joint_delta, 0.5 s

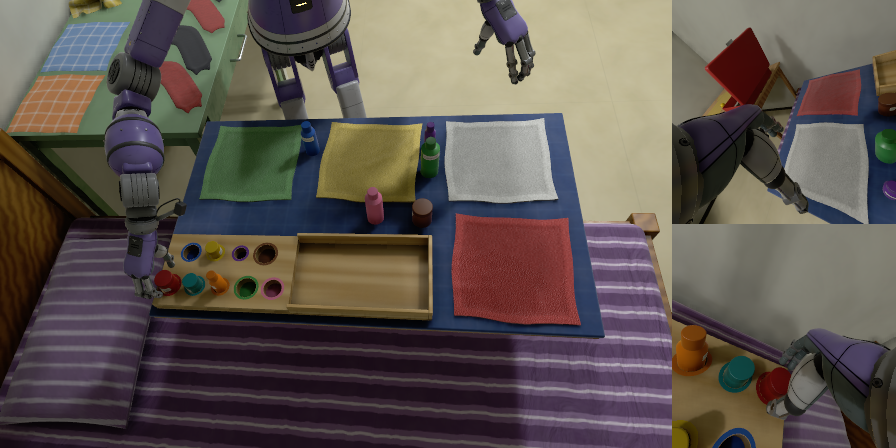R joints 40 48 -22 72 27 -55 42, 533 -484 66, 1 -2 -100, 84 -53 2, 59, tips 15 9 124, 24 84 126, 6 83 125, -10 41 66. L joints 5 51 21 138 39 -94 42, 363 359 243, 0 0 -100, -94 -34 0, 96, tips 15 12 123, 21 -106 124, 4 -106 125, -13 -107 122. Torso joints 497. Base. Camera 1094 -92 992, -52 2 -85, 25 96 -13

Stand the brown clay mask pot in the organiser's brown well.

R512550503621542402516501t500500500i500502500m500502500r500500500 L501501502501502499500500 T499 B500500500
